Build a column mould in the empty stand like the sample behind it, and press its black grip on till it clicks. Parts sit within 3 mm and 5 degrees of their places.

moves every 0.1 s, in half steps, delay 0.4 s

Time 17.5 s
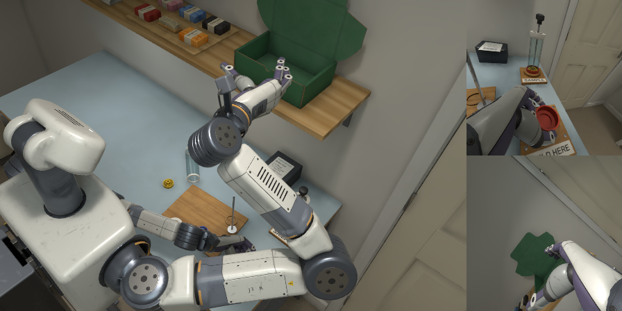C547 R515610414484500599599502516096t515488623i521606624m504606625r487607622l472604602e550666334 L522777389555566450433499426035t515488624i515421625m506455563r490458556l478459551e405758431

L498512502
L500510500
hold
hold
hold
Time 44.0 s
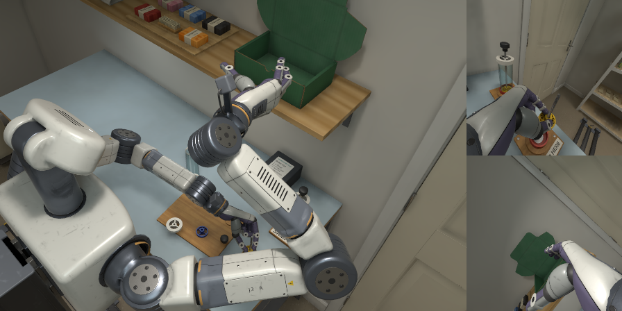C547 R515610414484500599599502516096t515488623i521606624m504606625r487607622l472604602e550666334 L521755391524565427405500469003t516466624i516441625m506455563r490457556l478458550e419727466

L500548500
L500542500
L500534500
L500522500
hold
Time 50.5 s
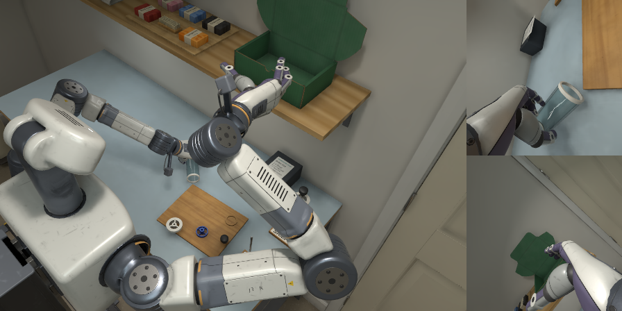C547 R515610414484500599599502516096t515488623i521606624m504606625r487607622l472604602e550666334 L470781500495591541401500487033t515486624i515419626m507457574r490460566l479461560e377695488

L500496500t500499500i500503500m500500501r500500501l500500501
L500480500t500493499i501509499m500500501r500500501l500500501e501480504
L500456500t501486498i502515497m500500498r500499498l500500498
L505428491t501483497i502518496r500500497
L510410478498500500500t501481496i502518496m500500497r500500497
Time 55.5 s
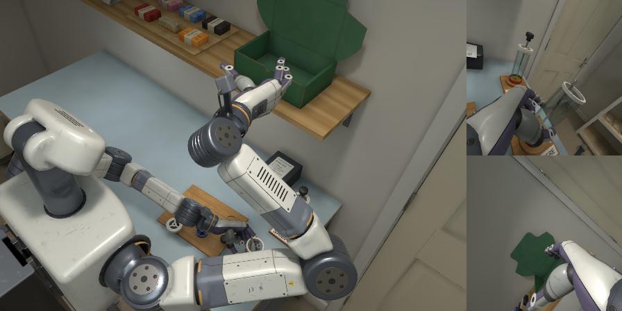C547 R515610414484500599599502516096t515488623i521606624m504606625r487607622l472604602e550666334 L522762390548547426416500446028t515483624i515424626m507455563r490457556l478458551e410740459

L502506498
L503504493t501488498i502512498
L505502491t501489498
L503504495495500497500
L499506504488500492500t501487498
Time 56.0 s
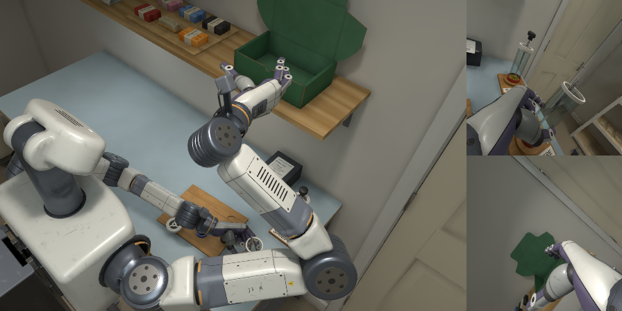C547 R515610414484500599599502516096t515488623i521606624m504606625r487607622l472604602e550666334 L522763389550541423416500446028t515483624i515424626m507455563r490457556l478458551e407744456

L493508509486500490500t501484498i501514498
L494508511486500492500t501483497i501515497
L495510507491500495500
L499510504t501485497
L498512502t501486498i502514498
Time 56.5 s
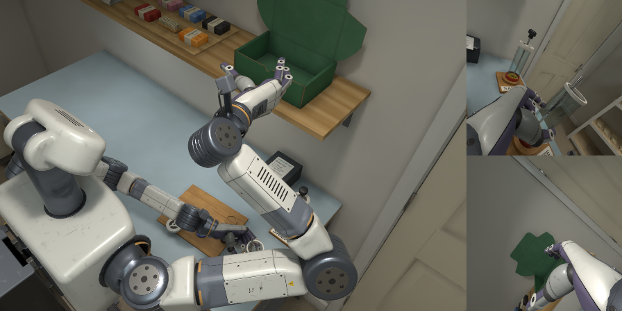C547 R515610414484500599599502516096t515488623i521606624m504606625r487607622l472604602e550666334 L522764389551536422416500446029t515483624i515424626m507455563r490457556l478458551e406746454

L498512500
L498514500
L500512500
hold
hold
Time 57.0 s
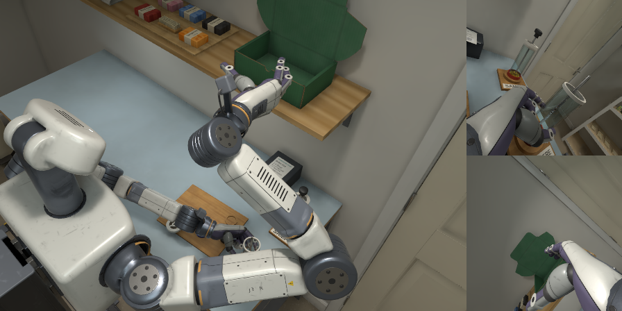C547 R515610414484500599599502516096t515488623i521606624m504606625r487607622l472604602e550666334 L522766390552530420416500446028t515483624i515424626m507455563r490457556l478458551e402749451

L500502500t501487498i501513498
hold
Lt500487498
Lt500493499i500507499
L498502502t499500500i500501500
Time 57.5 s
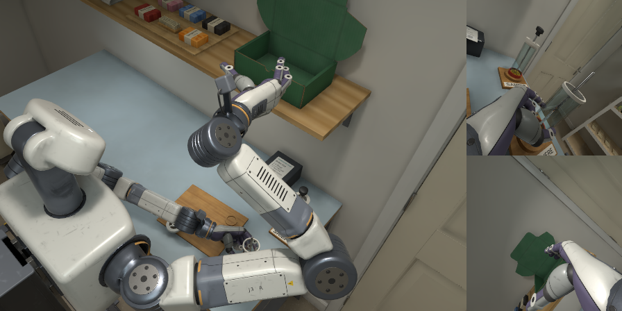C547 R515610414484500599599502516096t515488623i521606624m504606625r487607622l472604602e550666334 L521768390552530420416500446028t515483624i516424626m507455563r490457556l478458551e402750450

Lt500502500i500498500
Lt500504500i500496500
L493496509t500510500i500490500m500501503r500501502l500501501
L484488525t499515500i500485500m500501506r500503503l501503503
L469478546t500511500i500489500m500500507r500502506l500502505
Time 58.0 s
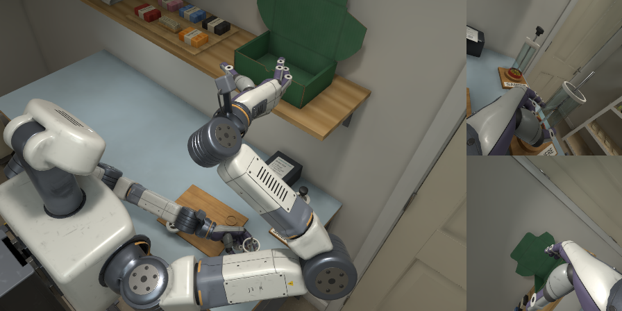C547 R515610414484500599599502516096t515488623i521606624m504606625r487607622l472604602e550666334 L521768390552530420416500446030t516484624i515423626m507455563r490457556l478458551e402750450

L452470565t500506500m500500506r500501504l500501503
L434474574504500501500t500501500m500500505r500500503l500500502e435452570
L419488573511500506500m500500504r500500502l501500502e427440571
L408502566518500511500r500500502
L404510565520500513500r500500502
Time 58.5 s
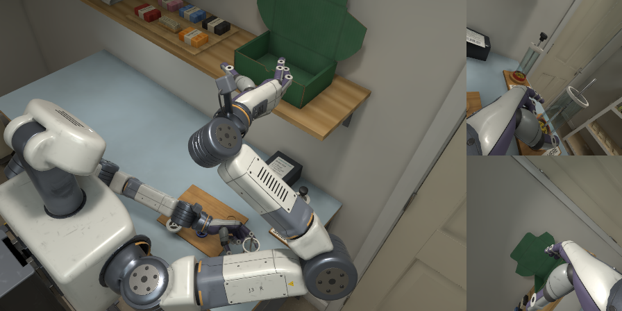C547 R515610414484500599599502516096t515488623i521606624m504606625r487607622l472604602e550666334 L517765396552531420416500446051t515498625i515408626m507456569r490460561l478461555e398748454

L403514561518500513500r500500502l500500502
L403514561518502513500r500500502
L403514561520502513500r500500502l500500502
L403514561520502513500
L401516560518500513500e422422519
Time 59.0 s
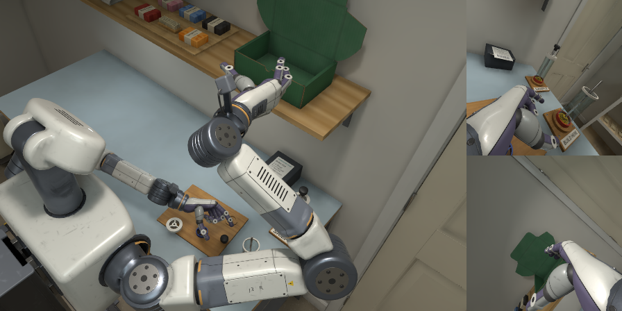C547 R515610414484500599599502516096t515488623i521606624m504606625r487607622l472604602e550666333 L496765414550544425416501445052t515499625i515408626m507456574r490460564l479461557e380734470

L401514562518500513500e425420513
L405514561518500513500
L410514556518502513500
L423512548516502511500
L445508534512500508500
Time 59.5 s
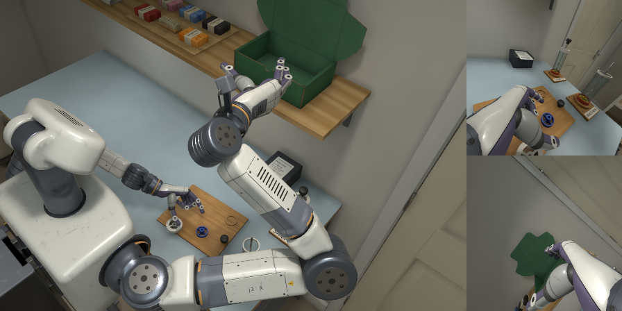C547 R515610414484500599599502516096t515488623i521606624m504606625r487607622l472604602e550666334 L471769429544561434416500445052t515499625i515408626m507456574r490460566l479461560e359717477

L467506520507500505500
L485504509
hold
hold
hold
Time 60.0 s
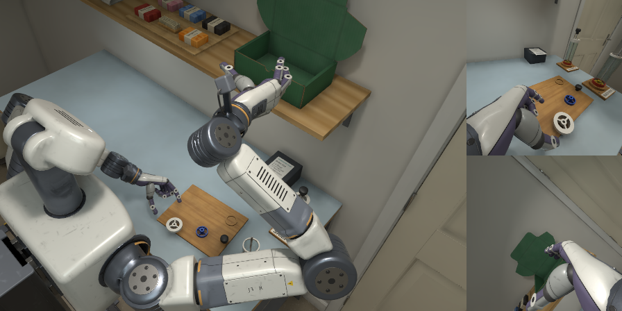C547 R515610414484500599599502516096t515488623i521606624m504606625r487607622l472604602e550666334 L452772441538573443416500445052t515499625i515408626m507456574r490460566l479461560e343701477

hold
L506508489
L516516477
L526526461
L531530456
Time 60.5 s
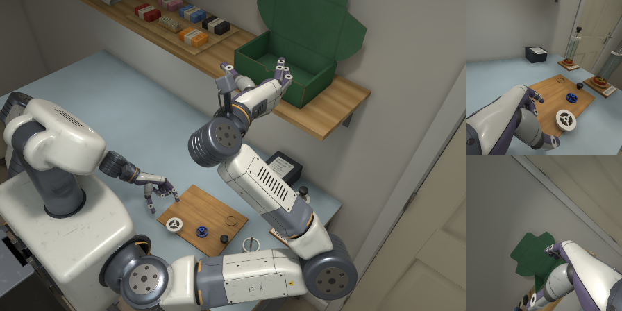C547 R515610414484500599599502516096t515488623i521606624m504606625r487607622l472604602e550666334 L451772442537573443416500446052t515499625i515408626m507456574r490460566l479461560e342700476

L527532457
L523526466
L516522475
L513518482
L506512489e510512500
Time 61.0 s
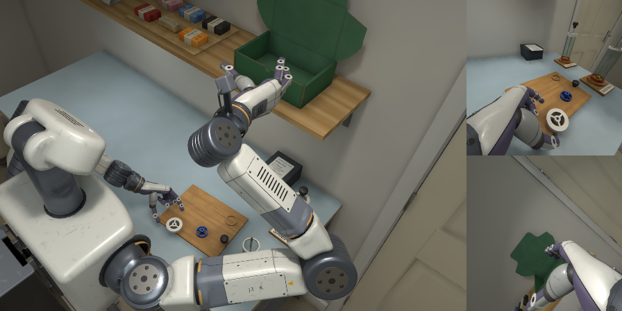C547 R515610414484500599599502516096t515488623i521606624m504606625r487607622l472604602e550666334 L456778434537573443416500446052t515499625i515408626m507456574r490460566l479461560e346708476

hold
hold
hold
L500502500t500495500i500504500
Lt500489500i500510500
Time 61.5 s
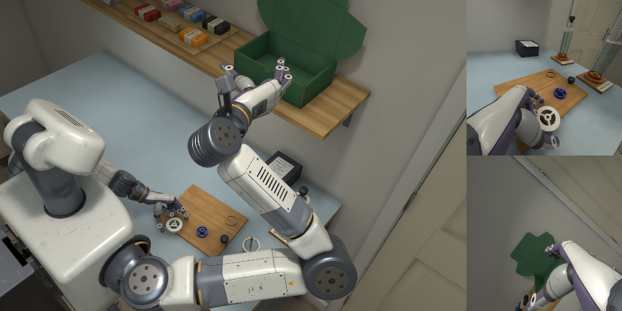C547 R515610414484500599599502516096t515488623i521606624m504606625r487607622l472604602e550666334 L459782429537573443416500446052t515499625i515408626m507456574r490460566l479461560e351716475

Lt500489500i500510500
Lt500490500i500510500
Lt500498500i500501500
Lt500494499i500506499m500500498r500500498l500500499
Lt501488499i501511499m500500497r500500497l501500497
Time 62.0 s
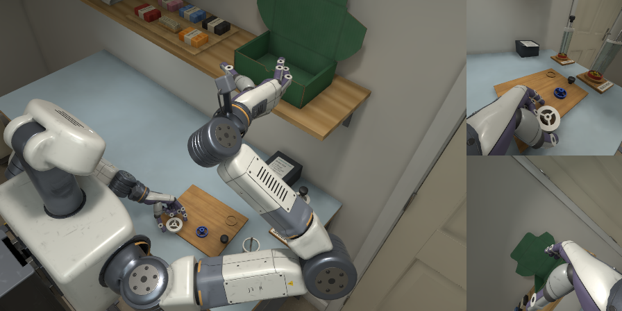C547 R515610414484500599599502516096t515488623i521606624m504606625r487607622l472604602e550666334 L459782429537573443416500445041t515492625i515415626m507456574r490460566l479461560e351716475

L500498500t501487498i501513498m500500497
L502480500t501485498i501515498m500500497r500500497l501499497
L506458497t501485498m500500497r500500497l501500497
L526436487m500500497l500500498
L548426473m500500497r500500497l500500498
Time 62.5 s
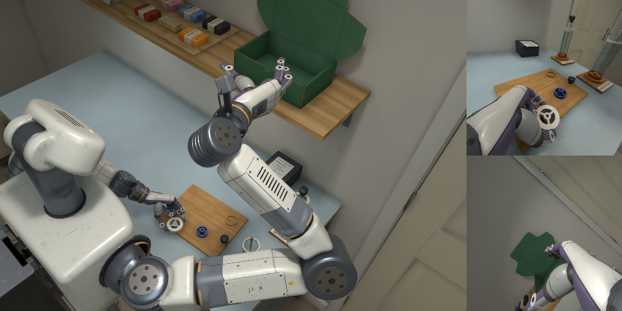C547 R515610414484500599599502516096t515488623i521606624m504606625r487607622l472604602e550666334 L459782429537573443416500445033t515486624i515420626m507456572r490460564l479461558e351716475

L571422462e580496529
L582424456m500500497r500499497l500499498e598500528
L586426455e607502522
L585424453m500500497l500499498e613500517
L583424453m500499498r499499498e617494510
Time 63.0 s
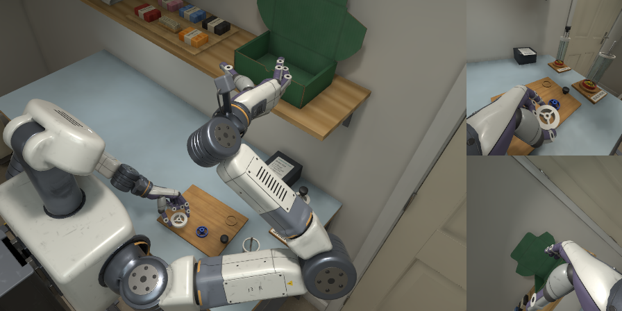C547 R515610414484500599599502516096t515488623i521606624m504606625r487607622l472604602e550666334 L465769426537573443416500445032t515485624i515421625m507456567r490460560l479461554e355713478

L582426456e618486504
L584426457e617480498
L584426455r500498499l500499499e618474492
L586424455e615468486
L584426455e610466479
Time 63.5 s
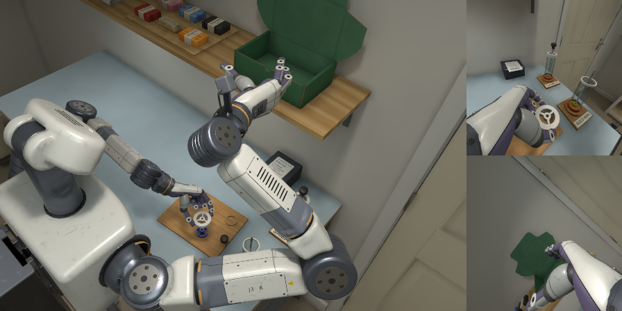C547 R515610414484500599599502516096t515488623i521606624m504606625r487607622l472604602e550666334 L486751415537573443416500446033t515485624i515421625m507455563r490459557l478459551e382712483

L580432456e601464475
L571444455e590468470
L562468449e581482464
L552492447e570500460
L538510451e552512463
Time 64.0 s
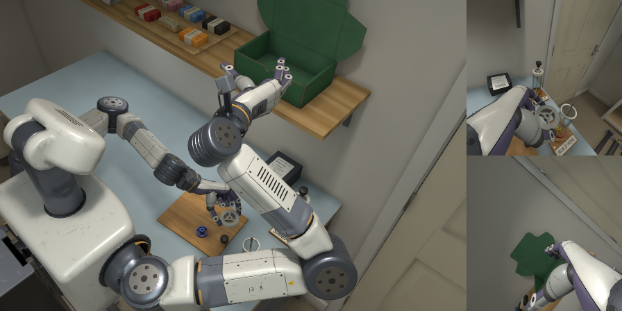C547 R515610414484500599599502516096t515488623i521606624m504606625r487607622l472604602e550666334 L507733404537573443416500446033t515485624i515421625m507455563r490457556l478458550e411705481

L526514463e536514472
L513508480
L503504493
L500500500
hold
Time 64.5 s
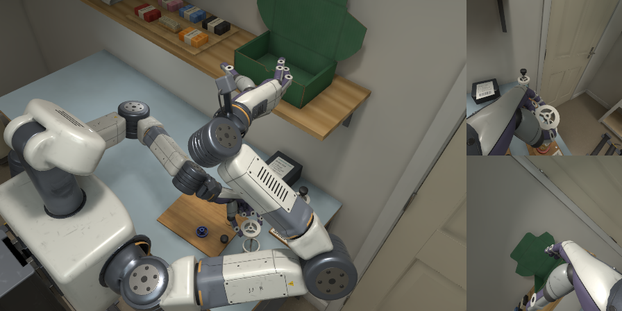C547 R515610414484500599599502516096t515488623i521606624m504606625r487607622l472604602e550666334 L521728392537573443416500446033t515485624i515421625m507455563r490457556l478458550e430702472

hold
hold
L498502498
L498504498498500500500
L498508500
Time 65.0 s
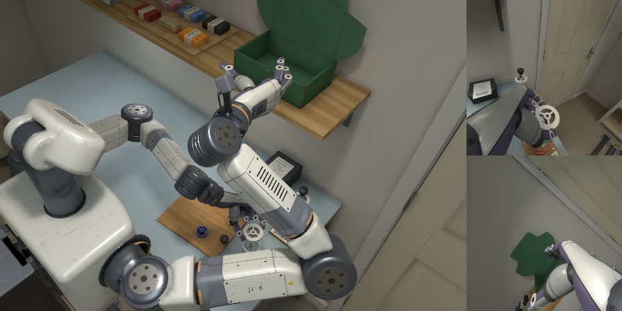C547 R515610414484500599599502516096t515488623i521606624m504606625r487607622l472604602e550666334 L522729390537573443416500445033t515485624i515421625m507455563r490457556l478458550e433703470

L500510500
L500512500
L500512500
L500512500
L500512500
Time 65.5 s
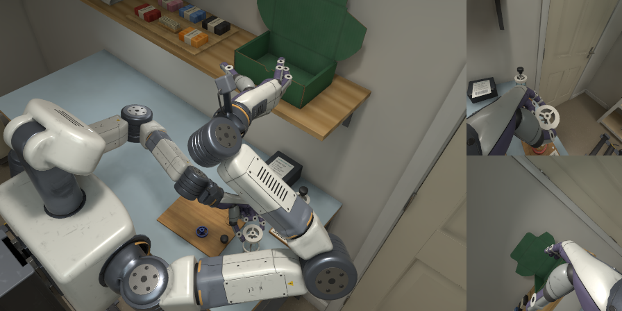C547 R515610414484500599599502516096t515488623i521606624m504606625r487607622l472604602e550666334 L521730390537573442416499445033t515485624i515421625m507455563r490457556l478458550e432704470

L500512500
L500514500
L500512500504500501500
L500512500507500503500
L500510498507500503500t500485498
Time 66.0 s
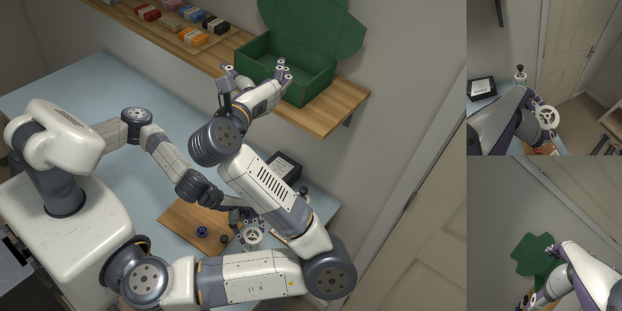C547 R515610414484500599599502516096t515488623i521606624m504606625r487607622l472604602e550666334 L521733390537573442416499445033t515485624i515421625m507455563r490457556l478458550e432706469

L500512500505500503500
L500512500505500503500
L500512500507500505500
L502512498507500505500e511488496
L502510498505500503500
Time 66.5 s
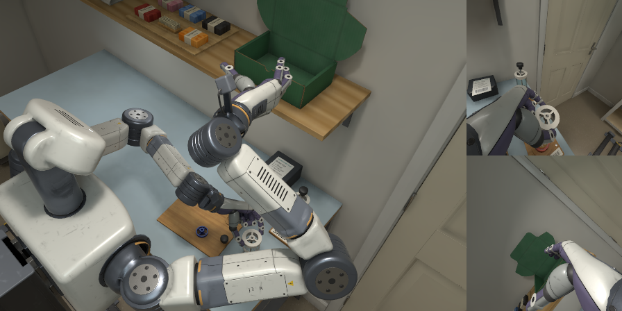C547 R515610414484500599599502516096t515488623i521606624m504606625r487607622l472604602e550666334 L521736390536575445416500446033t515485624i515421625m507455563r490457556l478458550e432707469

L502512498505500503500
L500512500505500503500
L500512500
L500510500
L501508496
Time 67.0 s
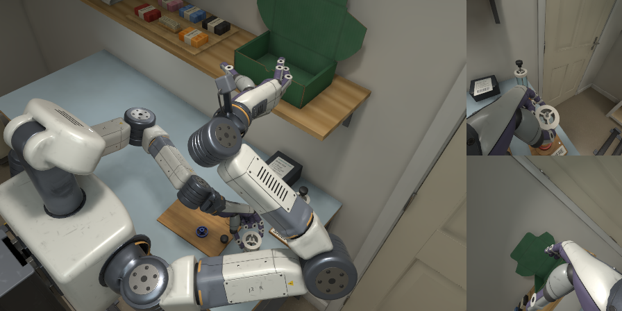C547 R515610414484500599599502516096t515488623i521606624m504606625r487607622l472604602e550666334 L521739390533579448416500446033t514485624i515420625m507455563r490457556l478458550e434705468

L503504493
L503504495493500495500
L500506502488500492500
L497508507484500491500
L495508507486500492500
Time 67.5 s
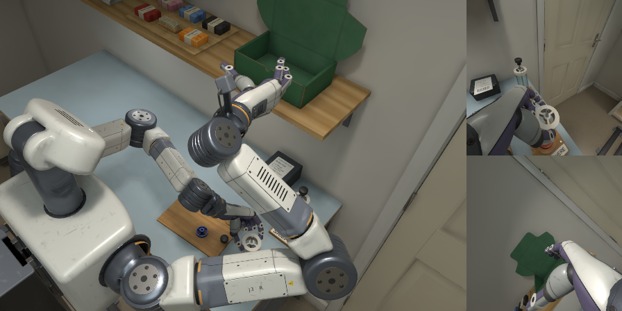C547 R515610414484500599599502516096t515488623i521606624m504606625r487607622l472604602e550666334 L522742389532580450416500446033t514485624i515420625m507455563r490457556l478458550e435706467

L497510505491500495500
L498510502
hold
hold
hold
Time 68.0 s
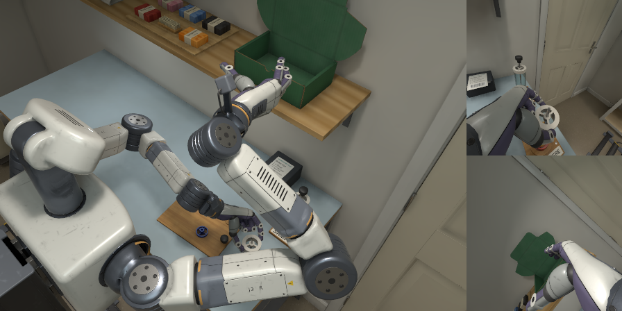C547 R515610414484500599599502516096t515488623i521606624m504606625r487607622l472604602e550666334 L521743390537573443416499446033t514485624i515420625m507455563r490457556l478458550e431712468

Lt501485498
L498502502t501493499i501507499
Lt500501500i500499500
Lt500502500i500498500
L498500502t499504500i499496500e499494504
